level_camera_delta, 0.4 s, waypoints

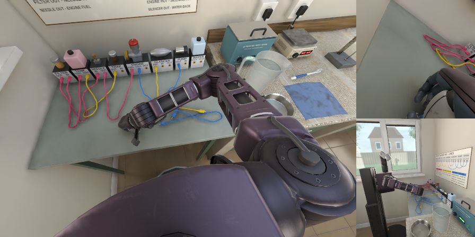R -198 513 208, 0 100 0, -95 0 30, 8, tips 15 25 91, 15 54 91, 5 37 62, -8 34 55, -18 33 50. Base. Head -19 62. Camera 521, 0 88 47, 100 0 0

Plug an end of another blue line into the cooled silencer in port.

R508510514500500500499t500500500i500500500r500500500l500500500 B500500500 E501500
